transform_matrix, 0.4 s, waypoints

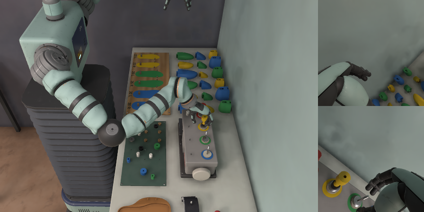R 568 -234 1044, 1 -1 -100, 98 -20 1, 33, tips 13 17 104, 20 63 105, 6 63 105. L 471 143 1347, 0 0 -100, -100 0 0, 81, tips 13 10 103, 18 -89 104, 3 -90 105. Base. Camera 411 -997 1873, -1 72 -70, 100 1 0
right matrix: 0.197 0.980 0.008 0.568 0.980 -0.196 -0.005 -0.234 -0.004 0.009 -1.000 1.044; gripper: 0.033; thumb: 0.013 0.017 0.104; index: 0.020 0.063 0.105; middle: 0.006 0.063 0.105
left matrix: 0.001 -1.000 -0.002 0.471 -1.000 -0.001 0.000 0.143 0.000 0.002 -1.000 1.347; gripper: 0.081; thumb: 0.013 0.010 0.103; index: 0.018 -0.089 0.104; middle: 0.003 -0.090 0.105
base: 0.000 0.000 0.000

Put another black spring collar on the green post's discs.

right matrix: 0.330 0.944 0.000 0.462 0.944 -0.330 -0.007 -0.149 -0.007 0.003 -1.000 0.972; gripper: 0.034
